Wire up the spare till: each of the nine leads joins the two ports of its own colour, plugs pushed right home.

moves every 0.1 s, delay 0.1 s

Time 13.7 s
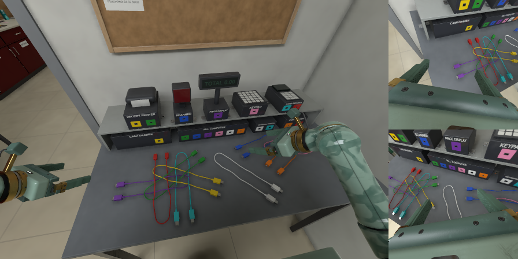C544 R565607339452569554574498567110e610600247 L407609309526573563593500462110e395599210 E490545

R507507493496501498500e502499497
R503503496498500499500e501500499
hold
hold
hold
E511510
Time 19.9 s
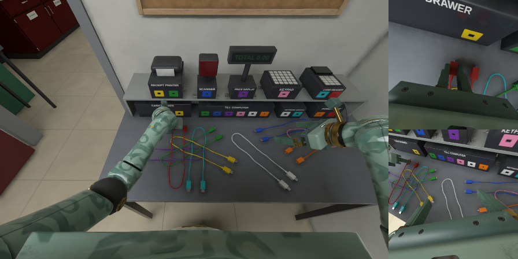C553 R586606326464573558585500553110e612597229 L475649365500586550600500501018e447601271 E500553

L463475488499480500500
L457478483499478500500
L456482479500478500500
L457486475500478500500
L458489471500478500500
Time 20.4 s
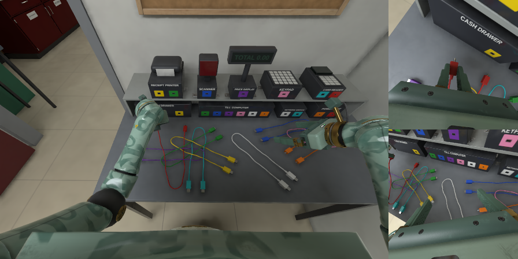C553 R586606326464573558585500553110e612597229 L456637358484587547594499533018e447605265 E500553

L459492468499479501500
L460494465499480501500
L463497463500480500500e504508477
L465499461500480500500e504507476
L468502459499480500500e506506475
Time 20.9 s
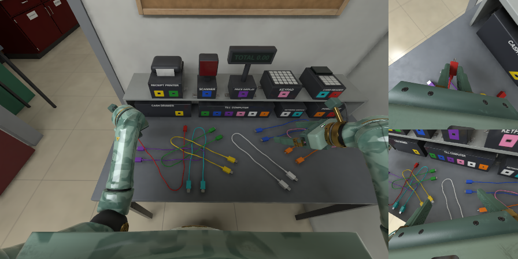C553 R586606326464573558585500553110e612597229 L435632340468587538575499566018e449610253 E500553

L471504457499480500500e502505473
L473507455499481500500e495506471
L475509454499481500500e494505469
L478512453499481500500e497503468
L482514453500481500500e497502467
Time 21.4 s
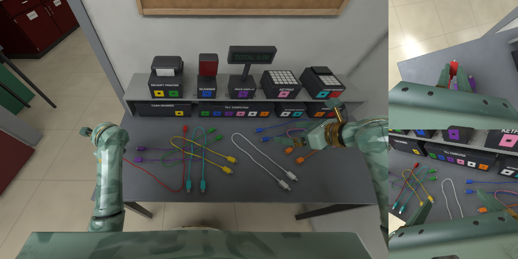C553 R586606326464573558585500553110e612597229 L420635317457587524548500588018e449613238 E500553

L486518455500482500500e496501466
L489523459499484500500e495499467
L494527471e489497472
L498530484500500500510
L500526496500505500500
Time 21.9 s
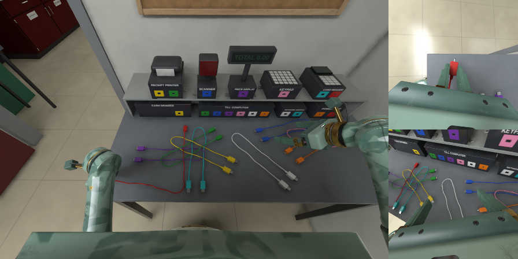C553 R586606326464573558585500553110e612597229 L413645296451587511522500598018e445613220 E500553

L501519503500507500514
L503509504500505500500
L504499501500503499500
L506487499
L509478497
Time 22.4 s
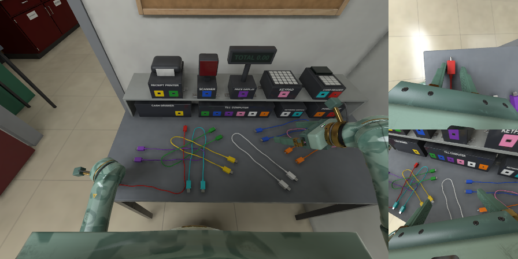C553 R586606326464573558585500553110e612597229 L414653295452587515530500595033e440612216 E500553

L510471497e516501503
L508467497e516501506
L504472499e510501507
L501482499e505500506
L500491500
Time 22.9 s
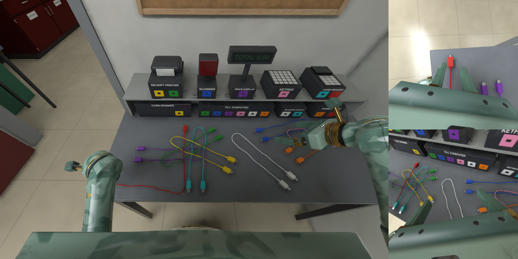C553 R586606326464573558585500553110e612597229 L418639294453587515530500595033e447612218 E500553

L500497500
hold
hold
R495501500499501500484 L507497504500504500496
R489503500498503499460 L515494511500508500486e497501506
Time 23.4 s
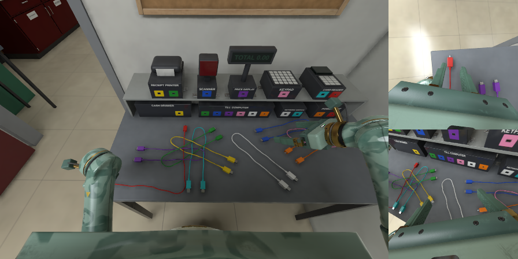C553 R585606326464573558585500553110e612597229 L418636294453587515530500595033e448612219 E500553

R479508501496505498460 L528490520499515499500e496502513
R470512501495507497460 L538487526499523499497
R461515502493509496464e482512519 L543488529499529498500
R456517501491510496485e474515525 L543491529498533498500
R452518501491511496500e466516528 L540494527498535498500
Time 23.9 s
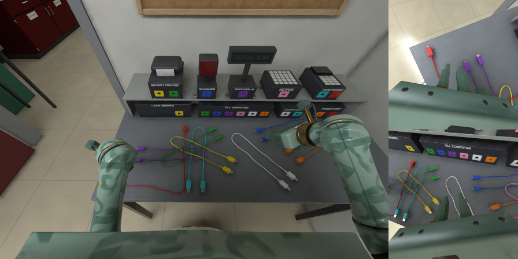C553 R570613327475580554591500542017e607600235 L436631307464588530564500577016e446613226 E500553

R449519501491512496500e458517528 L536497524498536498500
R447519501490513497500e451516528 L533498520498537498500
R448519500490512498500e446512525 L530499517497536498500
R448519500490512498500 L528500515497536499500
R448519500490512498500 L526501514497537499500
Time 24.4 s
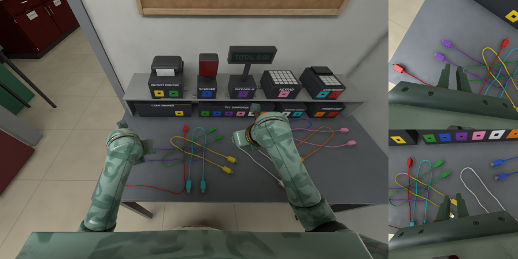C553 R544623327491590543598500521017e584608249 L454630318490591541598501522016e437613236 E500553

R448519500490512499500 L524501513497537500500
R451521499490511499500 L522501512497536500500
R461524499492509500500 L521501510497536500500
R472526499494506500500 L520501509497536500500
R485521500e498498505 L520501508498536501500
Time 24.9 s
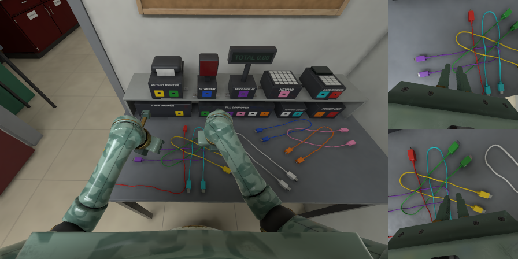C553 R519635328500596528600500501017e557608256 L467631325515593533590500456016e428610248 E500553

R495515500499501501500e506499503 L519501508498536502500
R500507500 L518501508498536502500
L517501508498536502500
R500500500 L515502507499536502500
L515502507499536503500
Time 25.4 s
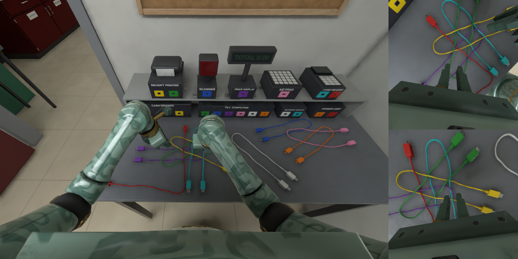C553 R517641328500597526600500499017e557608258 L476632329528595513543500410016e425604263 E500553

L515503507500536503500
L514505507500534503500e515490521
L512511505500529502500
L509517504501523502500
L505517503501514501500
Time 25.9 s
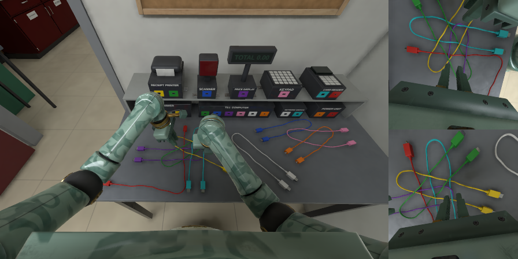C553 R516641328500597526600500499017e557608257 L484637333526596495484499401016e431598275 E500553

L502513501501506500500
L500507500
hold
hold
hold
B501500500
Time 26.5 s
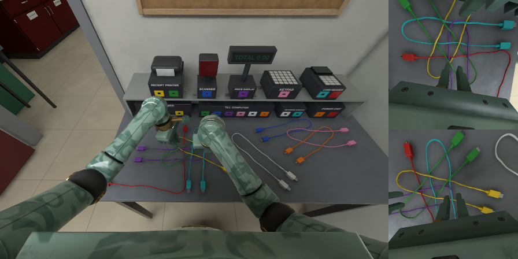C553 R516641328500597526600500499017e557608258 L485641333525597494475500403016e434598276 E500553

B506500500
B512500500
B518499499
B522499499
B525499499
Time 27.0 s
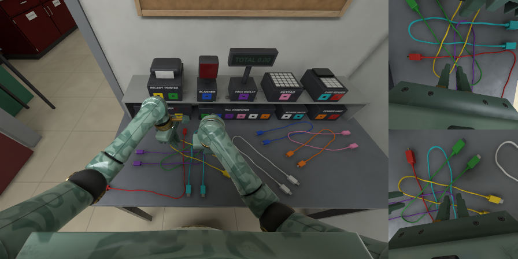C553 R517641328500597526600500499017e557608256 L485641333525597494475500403016e433598275 E500553

B525499499
B524499499
B521500499
B516500499
B510500500
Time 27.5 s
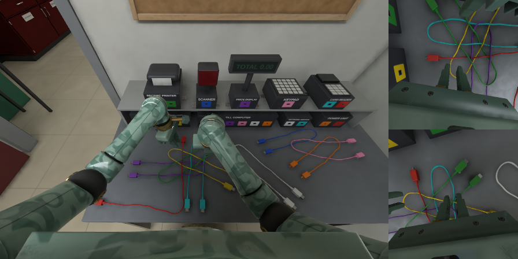C553 R516641328500597526600500499017e557608256 L484641333525597494475500403016e433598275 E500553

hold
hold
R500500499 L500500499
R500504501 L501504499
R501510504 L501510498500499500500
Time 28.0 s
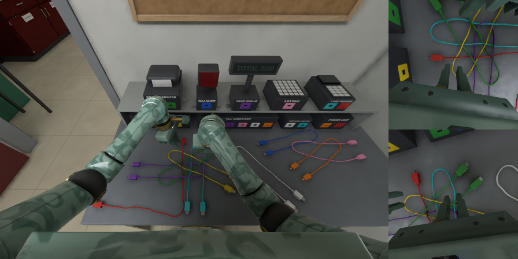C553 R516641328500597526600500499017e557608258 L484642333525597494475500403016e434598276 E500553

R501517506 L502518497
R501523506 L502523496500499500500
R501524504 L502523497500499500500
R501520503 L502520498
R500514501 L501514499
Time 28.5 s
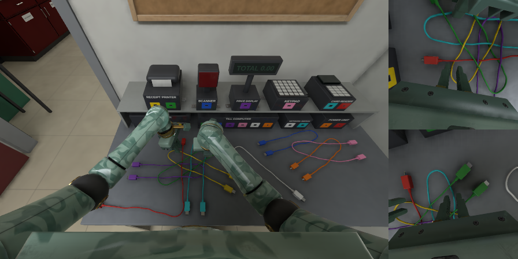C553 R517651330500597525600500499017e560607259 L485652332525597494477500403016e435600274 E500553

R500508500 L500508499
R500504499 L500504500
hold
hold
R500500500500499500484 L500500500500499500483
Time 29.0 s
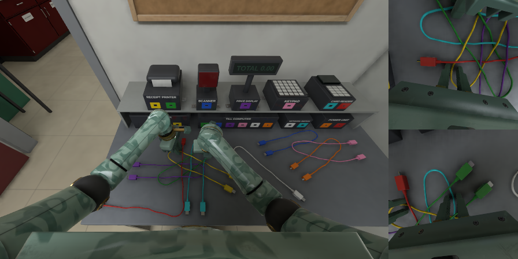C553 R517655331500597526600500499017e561607260 L486655332525597494477500403017e436600273 E500553

hold
hold
hold
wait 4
R501498500500500500509 L500499500500500500509
R501494500 L499498500
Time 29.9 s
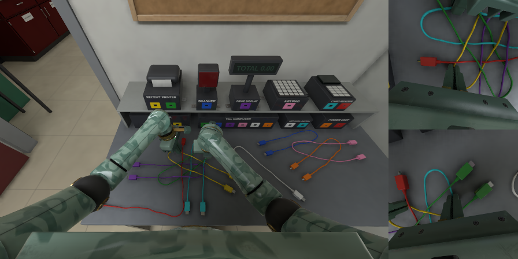C553 R517655331500597526600500500003e561607260 L486655332525597494478500403003e436600273 E500553

R501488499 L498497500
R501484498 L496496500500498500500
R501482499 L491496501500493500500
R502483499e498500501 L486497501500488500500
R501487499e499499501 L480498501500484500500
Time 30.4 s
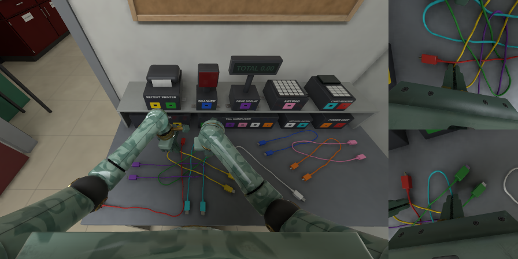C553 R517648330499597526600501500004e560608259 L484654332525597495482500402004e434600272 E500553

R501491499 L477499501500480500500
L476500501500475500500
L475500501500472500500
L475500501500470500500e491508481
L476500501500468499500e495508480
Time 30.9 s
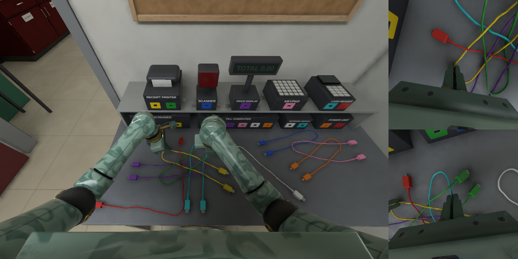C553 R518645330500597526600500500004e559607259 L472654333525597506522500402004e426603265 E500553

L478500501500467500500
L478499500500467500500
L479500500500466500500
L479500500500466500500
L480500500500467500500
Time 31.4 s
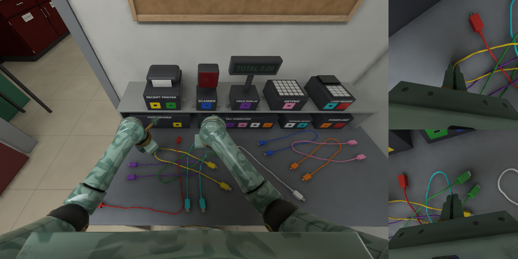C553 R518645330500597526600500500004e559607259 L459654333518597519574500433004e425607256 E500553

L480500500500467500500
L481500500500468500500
L483499500500470500500
L488500499500478500500
L492500499500486500500
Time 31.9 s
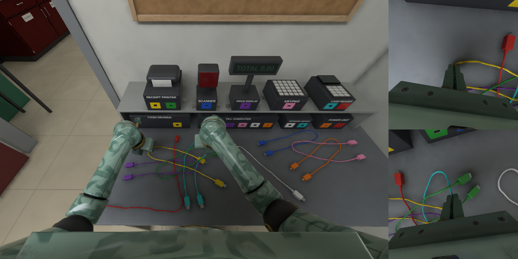C553 R518645330500597526600500500004e559607259 L449654333504597526599500486004e429609250 E500553

L496500500500493500500
hold
hold
L500499499
hold
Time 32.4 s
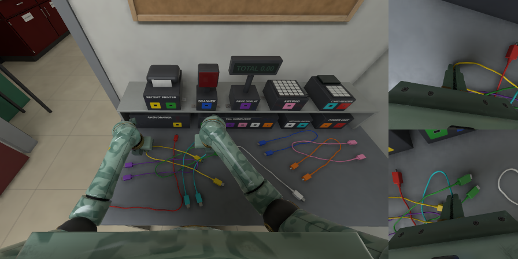C553 R518645330500597526600500500004e559607259 L447654333500597526600500500004e431610249 E500553

R500499500500501500500
R502499498500503500500 L498500501
R505500496500504500500 L496500501
R508501493500508500500 L493499502
R511501491500511499500 L490499503
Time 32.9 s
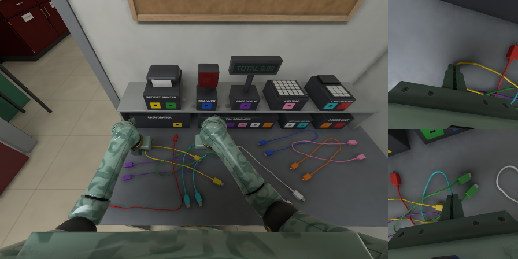C553 R519645329501597526600501495004e559608258 L446654333500597526600500499004e430610250 E500553

R512500490500512499500 L488499504
R513500490500512500500 L489499504
R510500492500510500500 L492499503
R507500494500507500500 L494500501
hold
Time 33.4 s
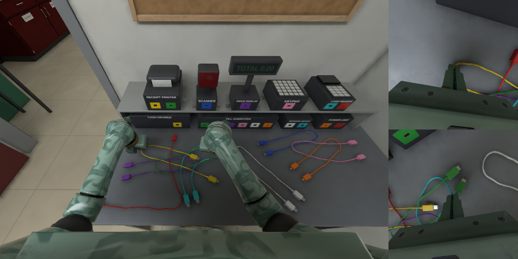C553 R525645325506597525597500475004e558610252 L441654335500597526600500499004e428609251 E500553

L499500500
hold
hold
hold
hold
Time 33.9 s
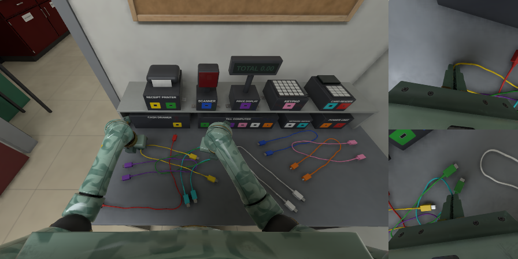C553 R525645324506597525597500474004e558610251 L440654335500597526600500499004e427609251 E500553

hold
hold
hold
hold
hold
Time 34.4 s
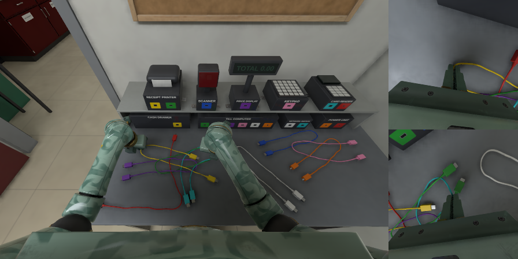C553 R525645324506597525597500474004e558610251 L440654335500597526600500499004e427609251 E500553

hold
hold
hold
hold
hold
R498501502500501500490 L501500501500500500510
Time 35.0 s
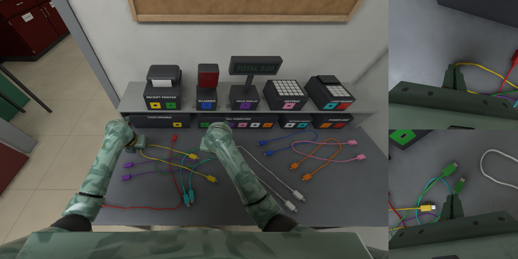C553 R525645324506597525597500474004e558610251 L440654335500597526600500499004e427609251 E500553

R496504504500502500500 L502500502500500500515
R493507506500504500500 L503499502
R491510508500505500510 L502496500
R491512509501505500505 L501486497
R492512507501504500509 L500477495
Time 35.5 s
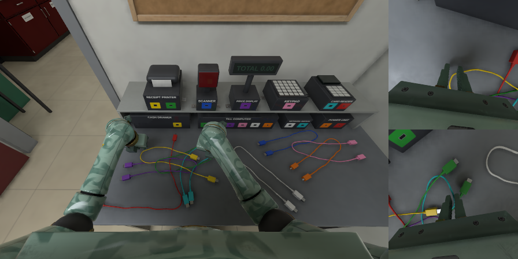C553 R522649327508597524595500468013e555609254 L441653336500597526600500499019e428609252 E500553

R495508504 L500469494
R497501501 L501465495
R499489497e499501500 L501470497
R499478495 L500479499
R498469495e489499498 L500489500
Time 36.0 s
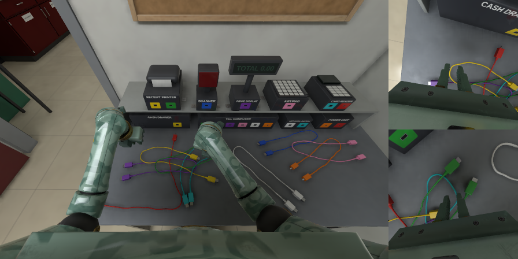C553 R520648328509597525594500465018e554608256 L441637333500596526600500500019e431609252 E500553

R498464495e489497501
R499470497e491497503
R500480499e494498505
R500489500e497499504
Re499499502
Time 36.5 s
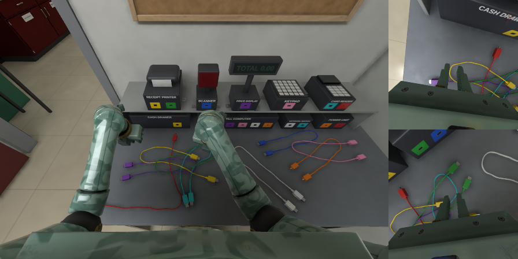C553 R519634327509597525594500466018e550607256 L441636334500597526600500500019e432609254 E500553

hold
hold
R506497500501498500504 L506499496499500500505
R515492500502494499512 L514497493498501500512
R528487500505490498500 L527496489497503500500
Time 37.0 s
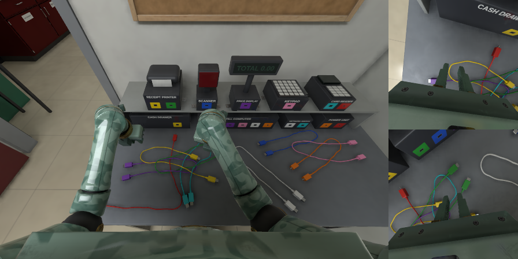C553 R521633327508596526595500468029e551608256 L443635333500597525600500500030e434609253 E500553

R539483500508486498504e541506494 L538496487495504501503
R546482500509483499500e556504493 L544497493494504501500
R549484501509482499500 L545499503494504501500
R550485501510481499500 L541502517494504500500
R549486500510481500500 L536505528495503500500
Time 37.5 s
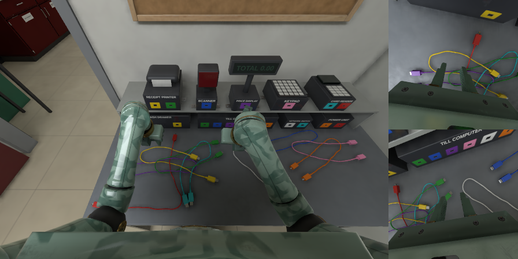C553 R543624327501591541600501496034e573609252 L463634331501599516600500493034e448609256 E500553

R549484500510481501500 L530508536496503500500
R549483500510481502500 L525510539497502500500
R549482499510481502500 L519513535498502500500
R548481499510481503500 L513516527499501500500
R545481499510482503500e539469468 L506515516
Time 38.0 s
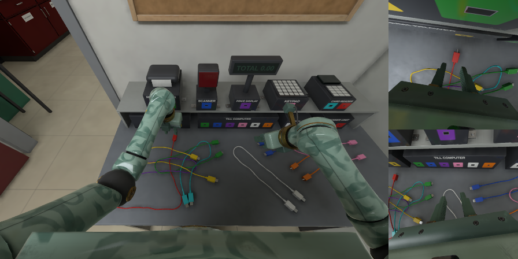C553 R569616327482582555595501531034e609598239 L477640348500600508599501488034e453598276 E500553

R541482499509483503500e527475472 L502511508
R531486499507488503500
R520491499504492502500 L499501501
R509496500502496501500
hold
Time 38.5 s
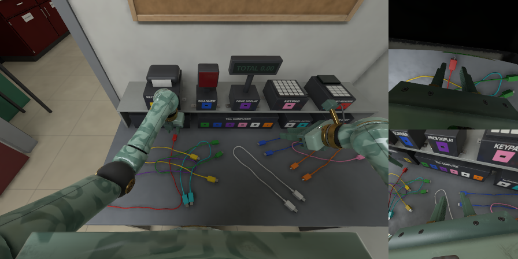C553 R586608326464573558585500552034e623586227 L479644352501600509599500488034e452594280 E500553

hold
R500500499
L500500500
L500503499
L500507498500501500500
L500513497
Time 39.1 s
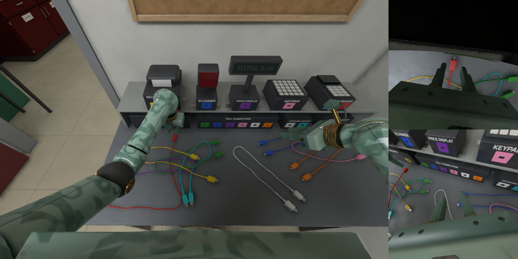C553 R586608326464573558585500552034e623586227 L479645352501600509599500488034e452595280 E500553

L501517498
L500517498
L500516499
L500512499
L500507500
